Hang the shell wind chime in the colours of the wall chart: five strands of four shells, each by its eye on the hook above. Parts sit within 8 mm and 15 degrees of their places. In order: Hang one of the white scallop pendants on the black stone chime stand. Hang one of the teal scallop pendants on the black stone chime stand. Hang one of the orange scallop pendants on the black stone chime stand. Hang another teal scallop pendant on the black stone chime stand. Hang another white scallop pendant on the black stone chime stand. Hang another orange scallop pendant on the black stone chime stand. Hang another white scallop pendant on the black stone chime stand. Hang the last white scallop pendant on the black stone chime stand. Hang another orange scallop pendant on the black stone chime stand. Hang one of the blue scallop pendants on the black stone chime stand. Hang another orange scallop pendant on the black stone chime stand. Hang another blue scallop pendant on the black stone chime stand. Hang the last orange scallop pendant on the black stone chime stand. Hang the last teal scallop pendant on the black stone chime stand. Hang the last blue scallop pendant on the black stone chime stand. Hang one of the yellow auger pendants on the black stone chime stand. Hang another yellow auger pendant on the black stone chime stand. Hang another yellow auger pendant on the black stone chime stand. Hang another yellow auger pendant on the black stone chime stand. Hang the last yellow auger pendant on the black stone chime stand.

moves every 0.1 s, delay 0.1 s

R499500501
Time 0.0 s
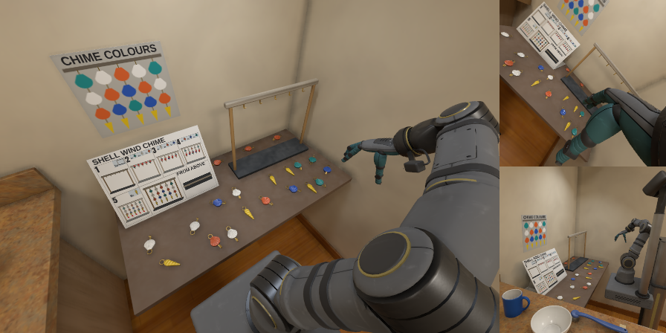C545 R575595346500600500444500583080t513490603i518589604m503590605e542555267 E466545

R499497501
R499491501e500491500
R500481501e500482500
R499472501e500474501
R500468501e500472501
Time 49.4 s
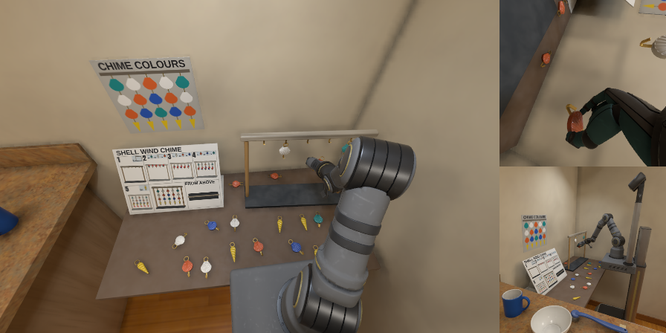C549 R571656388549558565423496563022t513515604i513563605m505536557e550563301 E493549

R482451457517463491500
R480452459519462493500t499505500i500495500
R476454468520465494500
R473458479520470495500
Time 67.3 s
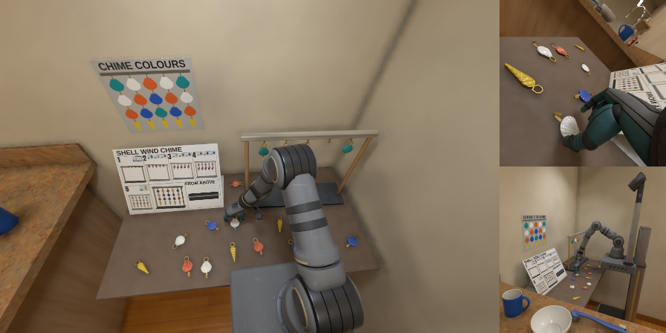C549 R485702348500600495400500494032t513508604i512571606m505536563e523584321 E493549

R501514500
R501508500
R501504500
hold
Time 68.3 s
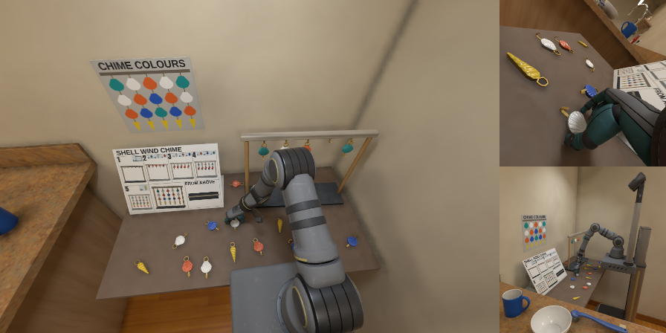C549 R485706348500600495400500494027t512512604i512568606m505536563e524589324 E493549

Rt500504500i500495500
Rt500504500i500494500
Rt500501500i500497500
Rt501503499i501495499m500500498
Rm500500497
Rt501505499i501495499
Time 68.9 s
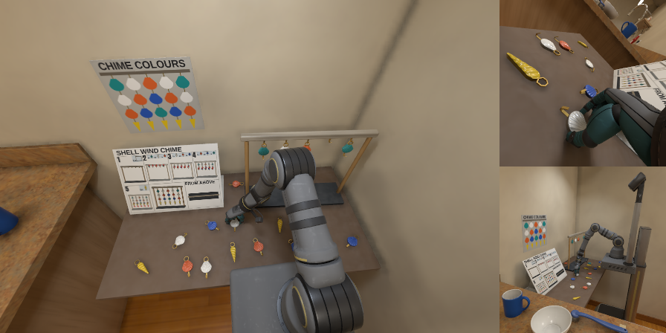C549 R485706348500600495400500494023t513515604i513563605m505536561e524589324 E493549

Rt500506500m500500498
Rt500505500m500500498
hold
hold
R500490500
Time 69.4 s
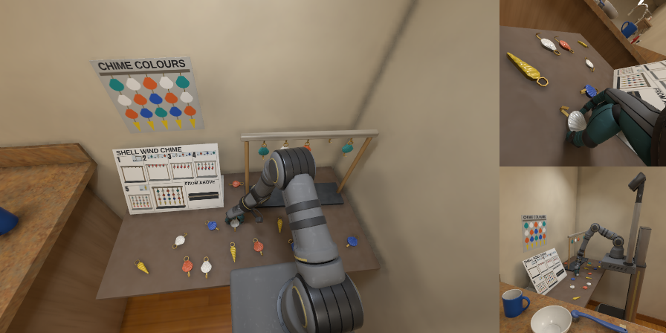C549 R485706348500600495400500494022t513515605i513563605m505536558e524589324 E493549

R502478500501500500500
R509461502504500501500
R519449504508500502500
R533441507512499502500
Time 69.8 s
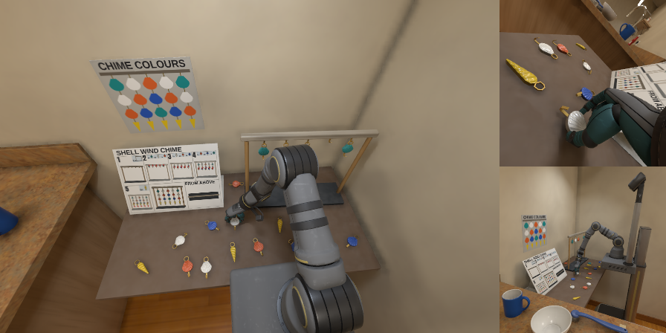C549 R485701348500600497400500494022t513515605i513563605m505536558e525584321 E493549

R544439508514499503500
R552440509516499503500
R557442509517499503500
R560445510518500502500
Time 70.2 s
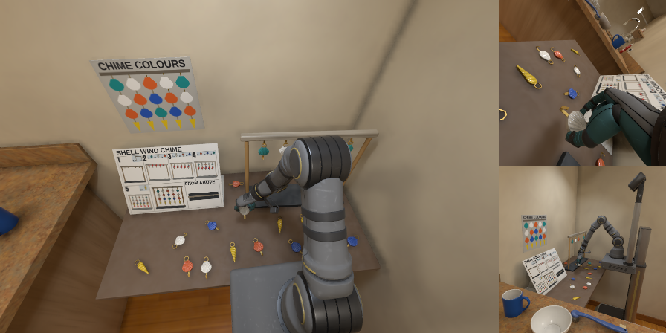C549 R498681351497599513400497493022t513515605i513563605m505536558e533568309 E493549

R562447510518500502500
R563449510518500502500
R564450510519500501500
R564451510519501501500
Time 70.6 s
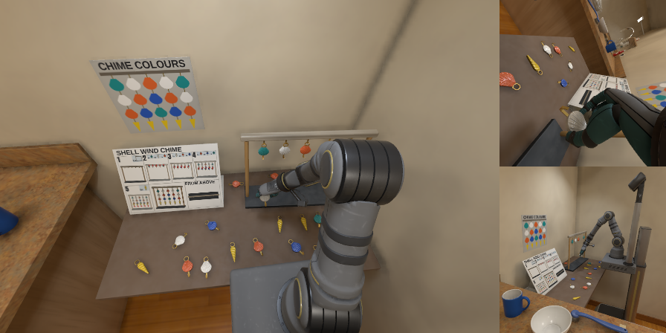C549 R518662355494594533400496492022t513515605i513563605m505536558e539558295 E493549

R565451510519501501500
R565452511519501500500
R565453512519501500500
R565455515520502499500
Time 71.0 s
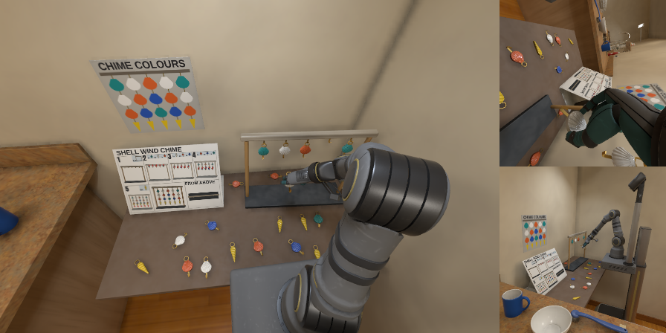C549 R542643359494582556400497493022t513515605i513563605m505536558e543554283 E493549

R565457517520502499500
R560462521520502499500
R552469523518502499500
R539480525514502500500
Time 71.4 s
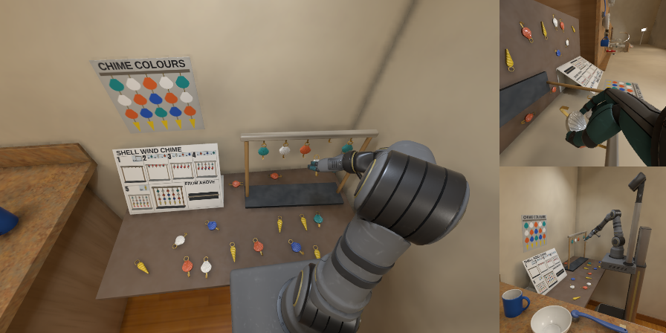C549 R561630364495570572400500494022t513515605i513563605m505536558e546555284 E493549

R527490523510501500500
R514497516
R506499509
hold
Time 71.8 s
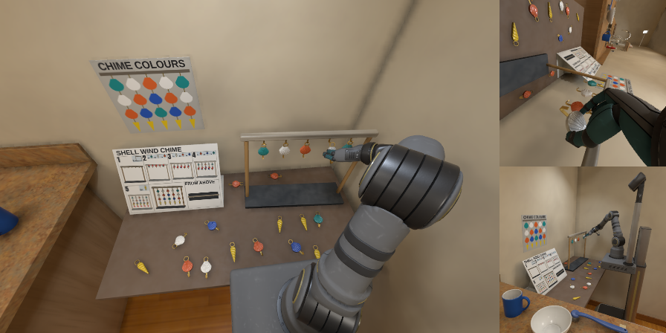C549 R572625372496559580400500495022t513515605i513563605m505536558e551557289 E493549

hold
hold
R499502503501501499500
R499504506
R499505508
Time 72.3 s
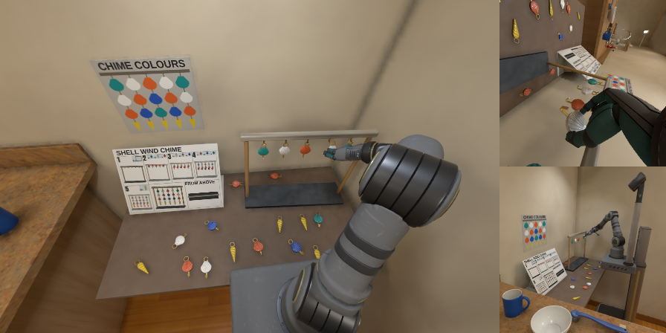C549 R572625373497558581400501496022t513515605i513563605m505536558e551558290 E493549

R499505508
R499506508
R499507508
R500509508
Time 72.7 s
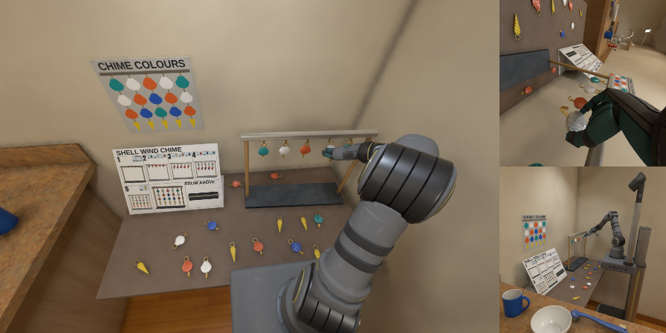C549 R572626375498558581400501496022t513515605i513563605m505536558e552559292 E493549

R500510507
R500510508499500500500
R499508510498500500500
R499506511497500500500
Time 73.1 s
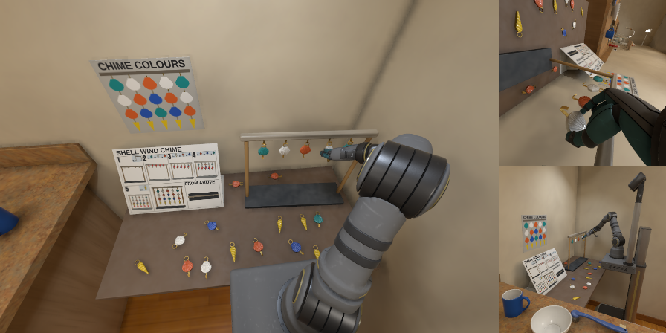C549 R572629378498558581400501496022t513515605i513563605m505536558e553560294 E493549

R499504512496501500500
R500503510496501500500
R500502509
R500501506498500499500
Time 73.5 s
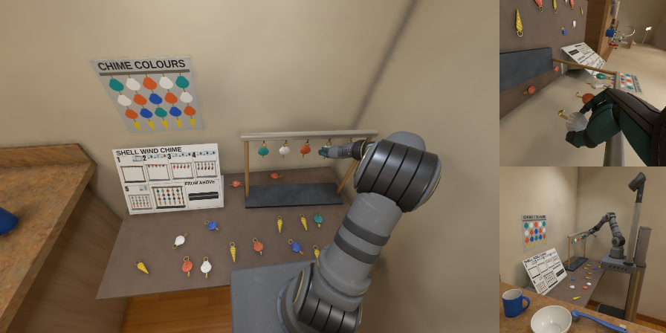C549 R572631382498562579400501496022t513515605i513563605m505536558e553562297 E493549

hold
hold
hold
Rt501504500i500497500m500500499
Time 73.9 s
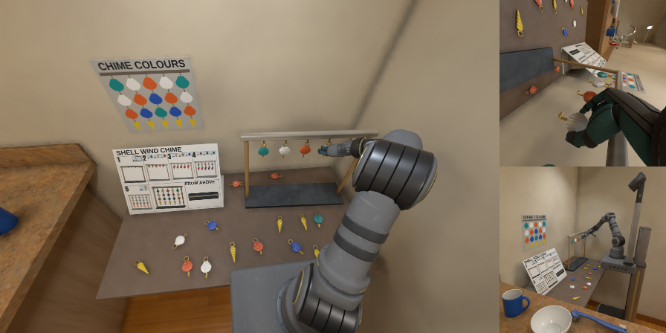C549 R572632383498563578400502496022t513515605i513563605m505536558e553562298 E493549

Rt500501500i500499500m500500499
Rt500499500i500501500m500500501
Ri500501500m500500501
Rt500498500i500502500
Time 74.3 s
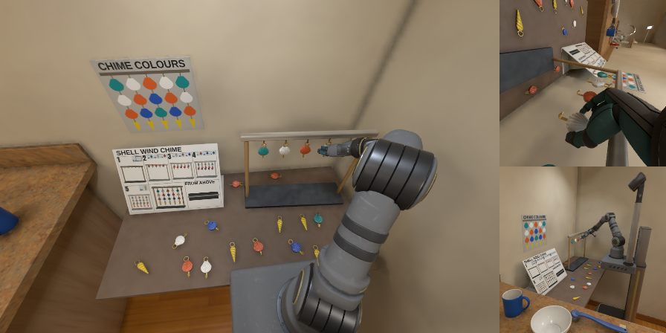C549 R572632383498563578400502496024t513514605i513564605m505536558e553562298 E493549

Rt500497500i500502500
Rt500494500i500505500
Ri500505500m500500502
Rt500497500m500500503
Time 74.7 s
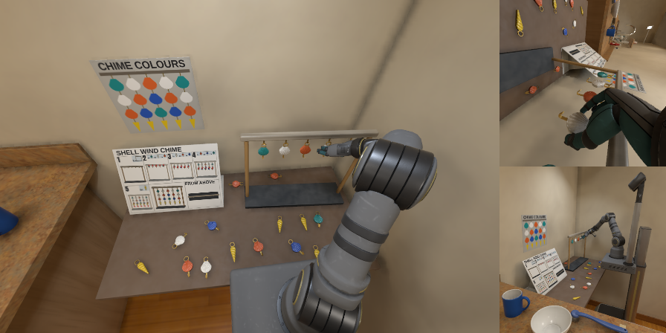C549 R572632383498563578400502496030t513510605i513568605m505536558e553562298 E493549

Rm500500503
R500499499
R500495493499500501500
R497491485498501501500
R487493474492504502500m500500501
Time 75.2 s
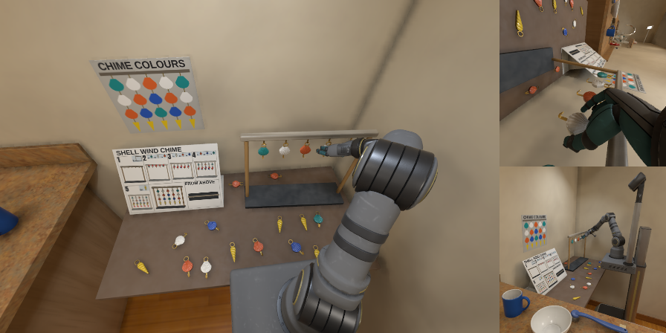C549 R572631382498563578400502496033t512508605i513570605m505536562e553562298 E493549

R473499467486508503500
R455511466480513506500
R441522470477516508500
R431531476477517510500
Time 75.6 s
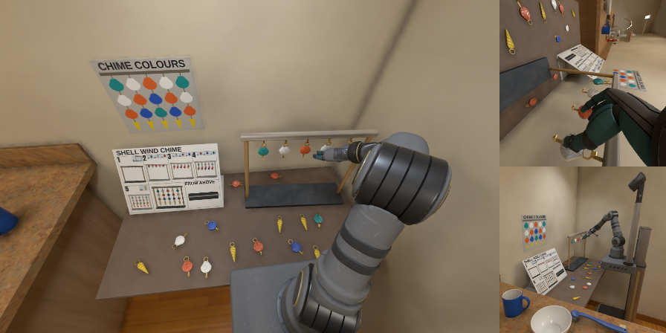C549 R565631372502572569400498504033t512508605i513570605m505536562e547557289 E493549

R427536482477517511500
R425538487479517512500
R424539490480517512500
R424540493482518512500
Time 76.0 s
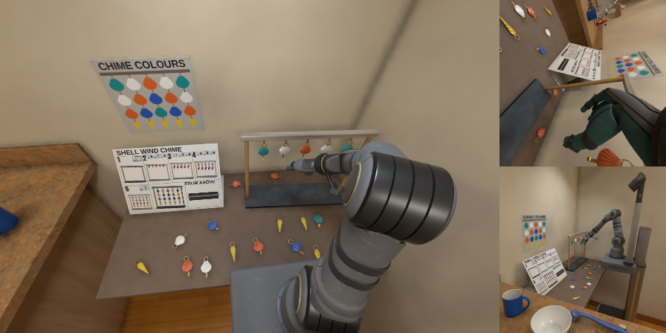C549 R538644365503590544405489529033t512508605i513571605m505536563e540554284 E493549

R425540495483518511500
R428539499484520510500
R431538503485522509500
R436535508487523507500
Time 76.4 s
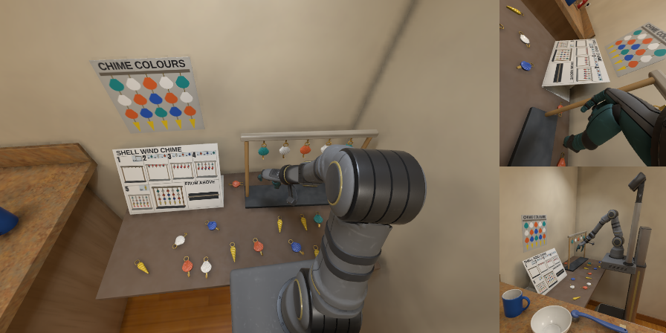C549 R512658362499597525416486552033t512508605i513571605m505536563e536556291 E493549

R441532512489524504500
R449530517491525502500
R456528522492527499500
R464529531493530496500
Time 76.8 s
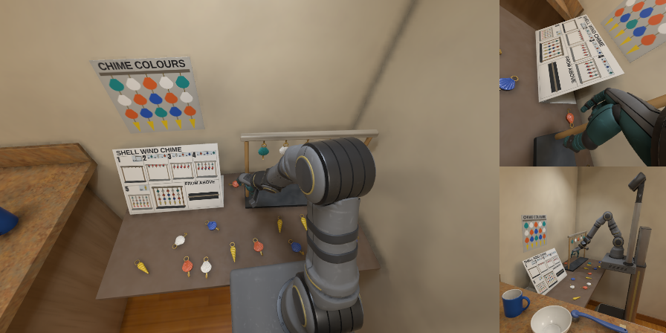C549 R495668365499599513432490572033t512508605i513571605m505536563e529561299 E493549

R469529541494533494500
R475531553496534493500
R481533562499532493500
R490535564501527495500
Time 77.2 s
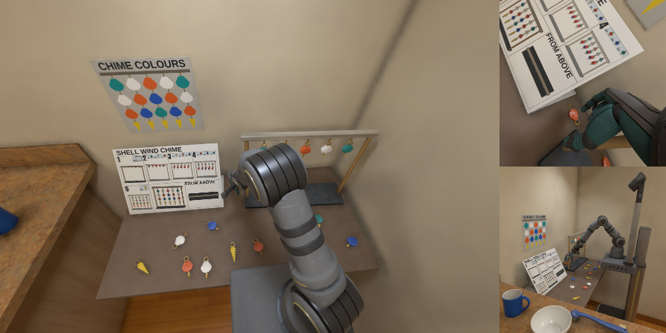C549 R484679376507600502462501593033t512508605i513571605m505536563e508572304 E493549

R498535560503521497500
R503532548504513500500
R506527535504508501500
R505517521
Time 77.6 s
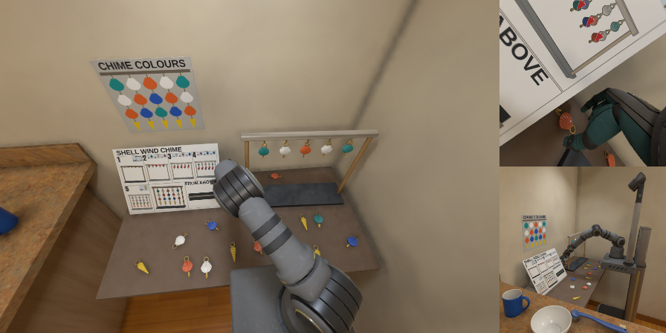C549 R482691395512599499489502599033t512508605i513571605m505536563e495594311 E493549

hold
hold
hold
hold
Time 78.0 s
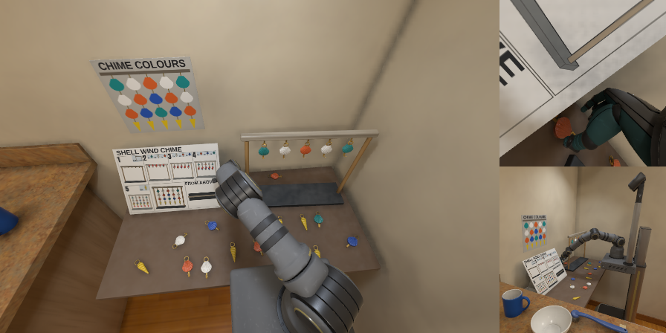C549 R483696400511599501492500600033t512508605i513571605m505536563e495600314 E493549

hold
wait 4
R502508500
R502517500499499500500
R503524500
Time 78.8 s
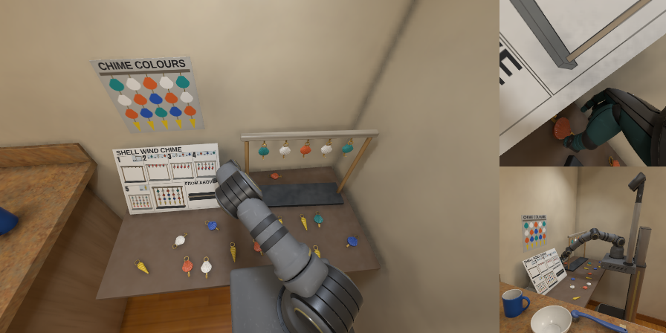C549 R483696401511599502492499600033t512508605i513571605m505536563e495600314 E493549

R502525500
R502520500
R501515500
R501508501
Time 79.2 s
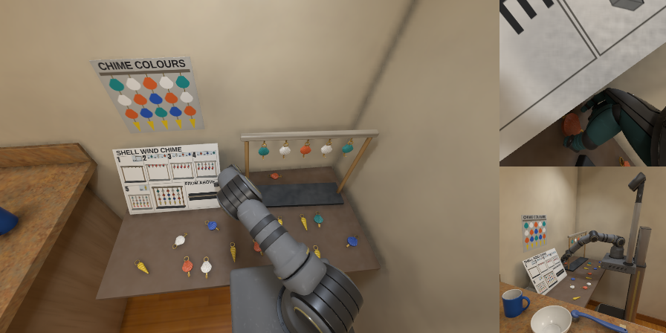C549 R484705401511599501491501600033t512508605i513571605m505536563e495607316 E493549

R501504500
hold
R501500500
hold
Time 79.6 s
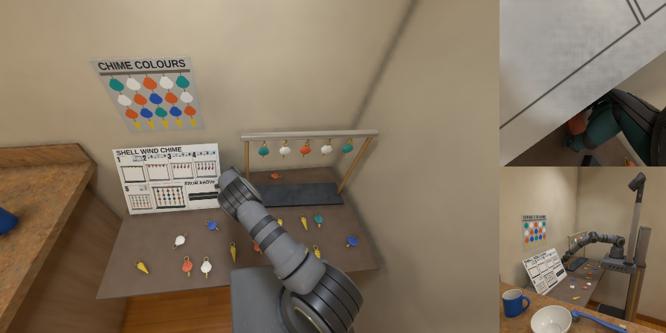C549 R484706401511599501491500600033t512508605i513571605m505536563e495608316 E493549

Rt500502500i500497500
Rt500505500i500495500
Ri500495500
Rt500504500i500495500
Rt500504500i500495500
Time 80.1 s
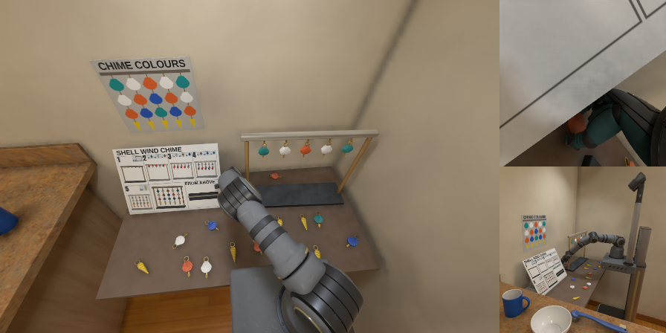C549 R484706401511599501491500600026t513512605i513566605m505536563e495608316 E493549

Rt500504500i500495500
Rt500501500i500497500
Rt500503499i500496499m500500499
Rm500500498
Rt500505499i500495499m500500497
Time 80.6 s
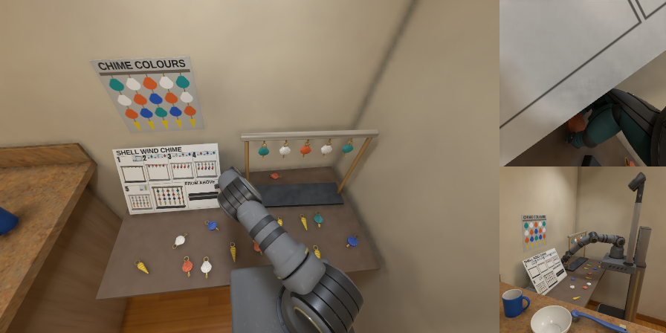C549 R484706401511599501491500600023t513513605i513563605m505536562e495608316 E493549

Rm500500497
Ri501496500
Rm500500498
hold
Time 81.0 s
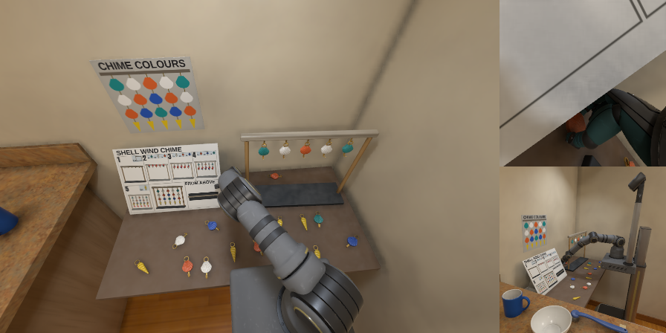C549 R484706401511599501491500600023t513514604i513562605m505536559e495608316 E493549

hold
Rt500502500i500498500
Rt500499500i499500500m500500501
Ri500501500
Rt500498500i500502500
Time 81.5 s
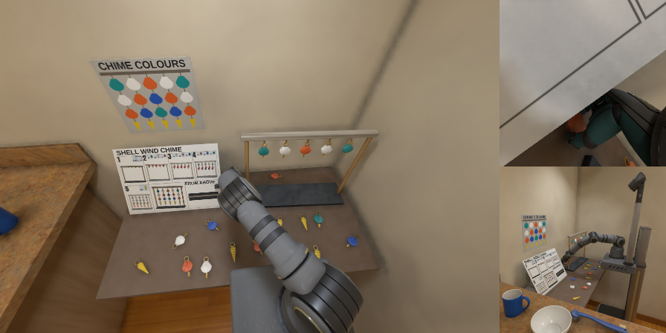C549 R484706401511599501491500600024t512513604i513563606m505536558e495608316 E493549

Rt500498500i500502500
Rt500497500i500503500
Rt500496500i500507500m500500501
Ri500506500m500500502
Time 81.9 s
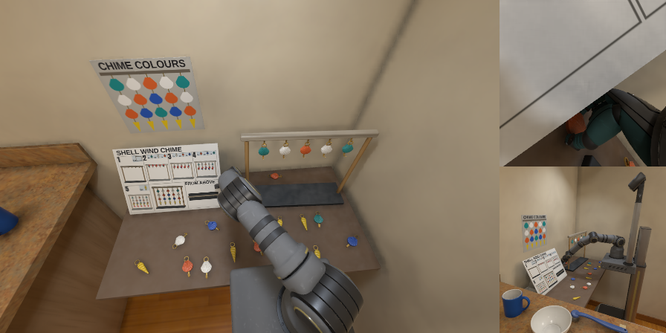C549 R484706401511599501491500600027t512511604i512565606m505536559e495608316 E493549

Rm500500503
hold
R501498500
R501495500
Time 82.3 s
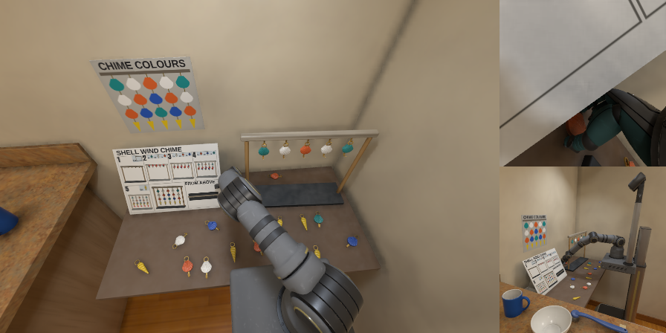C549 R484706401511599501491500600033t512508604i512571606m505536562e495608316 E493549

R500489500
R500483500m500500501
R499479500
R500477500
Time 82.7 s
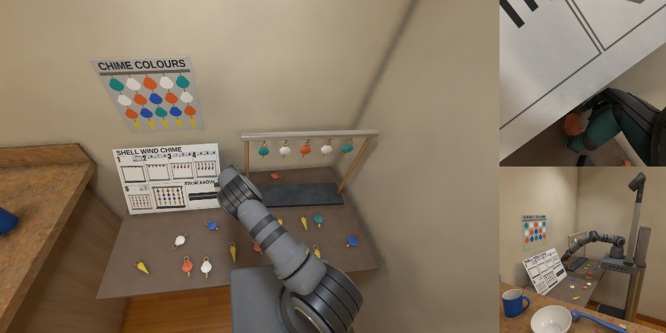C549 R483703401511599501491500600033t512508604i512571606m505536562e495606316 E493549

R500479500
R500483500
R500488500
hold
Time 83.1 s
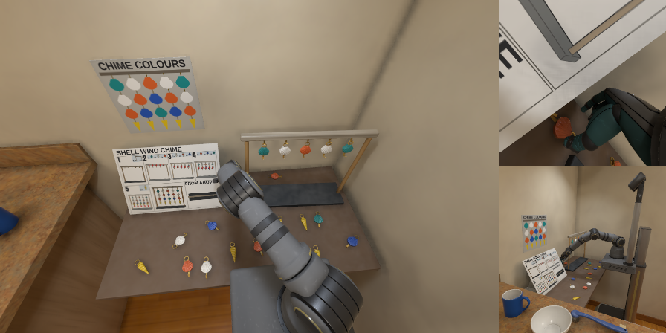C549 R483696401511599501491500600033t512508604i512571606m505536563e496601315 E493549

hold
hold
hold
R501510499500500501500
R501520499
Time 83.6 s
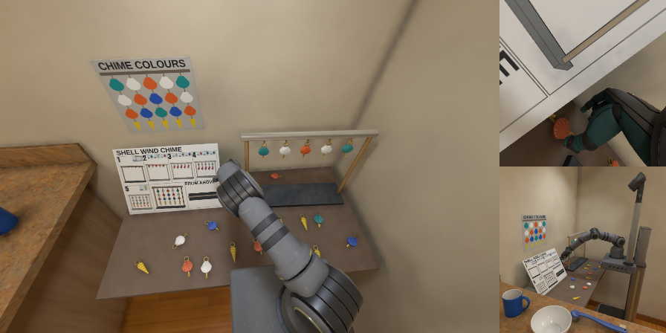C549 R483695401511599501491500600033t512508604i512571606m505536563e496600314 E493549

R502527499
R502526500
R502520500
R501514500
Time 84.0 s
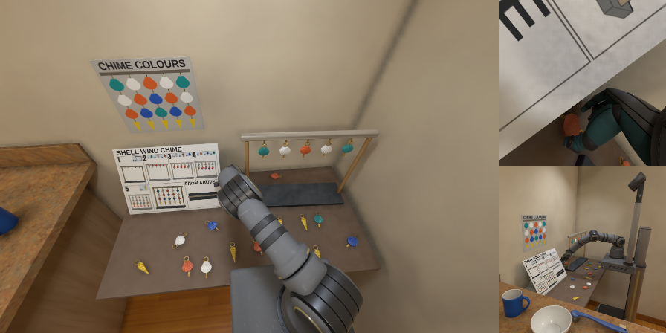C549 R483703400511599501491500600033t512508604i512571606m505536563e495605315 E493549

R501508500
R501505500
hold
hold
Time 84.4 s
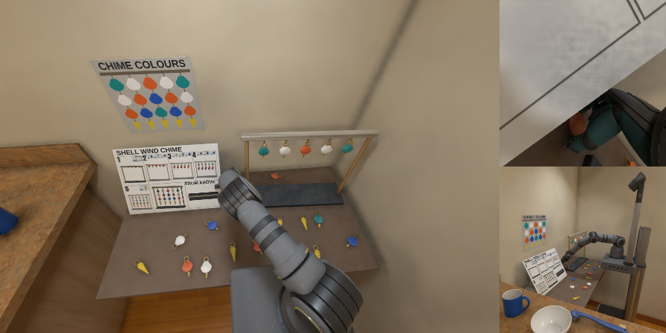C549 R483706401510599501491500600033t512508604i512571606m505536563e495608316 E493549

hold
Rt500506500i500496500
hold
Ri500496500
Rt500504500i500496500
Rt501504500i501495500
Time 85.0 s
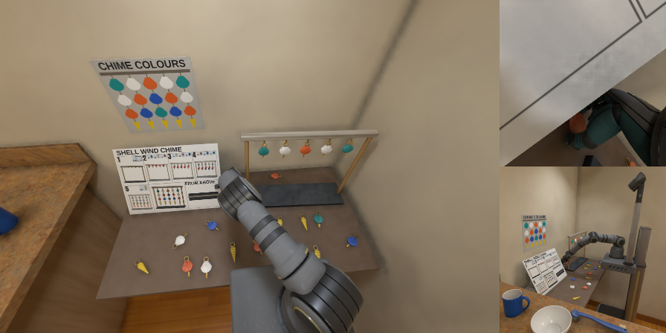C549 R483706401510599501491500600027t512512604i512569606m505536563e495608316 E493549

hold
Rt500504500i500495500
Ri500495500
Rt500504500i500495500
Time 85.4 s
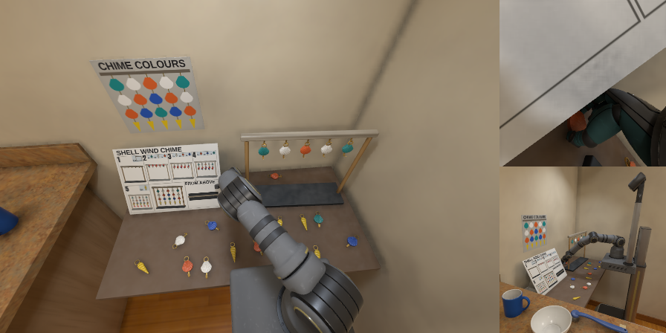C549 R483706401510599501491500600022t512516604i512566606m505536563e495608316 E493549

Rt500502500i501496500m500500499
Rt500503499m500500498
Rt500504499i501494499m500500497
Rm500500497
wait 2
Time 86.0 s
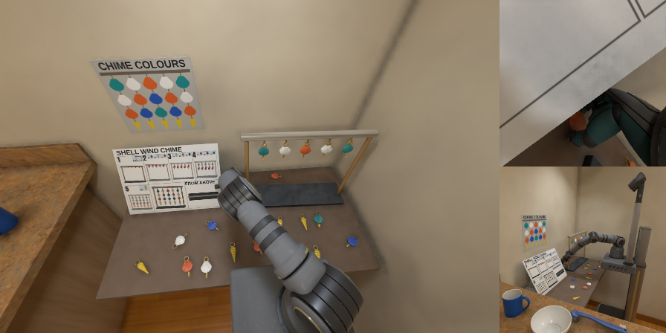C549 R483706401510599501491500600021t513517604i512566605m505536560e495608316 E493549

Rt500502500i500497500
Rt501500500i500500501m500500501
Rt500499500i500501500
Rt500498500i500502500
Rt500498500i500503500
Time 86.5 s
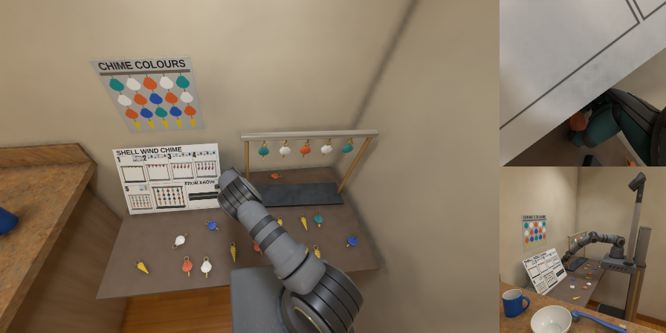C549 R483706401510599501491500600023t513516604i512566606m505536560e495608316 E493549

Rt500497500i500504500
Rt500494500i500507500m500500501
Rt500494500i501508500m500500502
hold
